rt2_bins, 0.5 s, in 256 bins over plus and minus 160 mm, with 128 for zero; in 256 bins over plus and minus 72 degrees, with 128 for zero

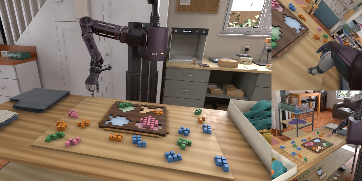R 201 -462 89, 2 2 -100, 82 -57 0, 39, tips 13 4 104, 13 75 105, 5 37 62, -9 34 56, -18 33 50. Base. Camera 1071 -607 444, -85 39 -36, 41 91 3

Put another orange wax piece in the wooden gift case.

0 129 130 129 128 128 128 131 128 128 128 128 128 128 128 128 128 128 128 128 128 128 128 115 108 128
